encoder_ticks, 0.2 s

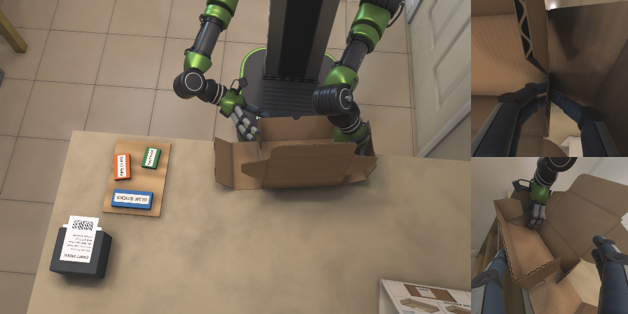R joints 15 2 79 59 -98 -48, 527 -109 86, 55 83 -6, 63 -37 68, 126, tips 0 -74 146, 12 74 147, -12 74 147. L joints -21 14 81 -42 -92 -63, 600 112 37, 36 -3 -93, 0 100 -3, 0, tips 0 7 143, 12 -8 146, -12 -6 146. Torso joints 728. Base. Camera 1063 -115 1193, -37 -5 -93, -10 99 -2
2220,2067,2952,2720,937,1503,126,0,-74,146,12,74,147,-12,74,147,1806,2210,2965,1565,1003,1329,0,0,7,143,12,-8,146,-12,-6,146,728,0,0,2048

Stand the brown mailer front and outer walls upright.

2208,2142,2882,2703,858,1577,126,0,-75,145,12,74,146,-12,74,147,1807,2212,2943,1567,1011,1334,0,0,-14,132,12,10,137,-12,13,137,728,0,0,2048
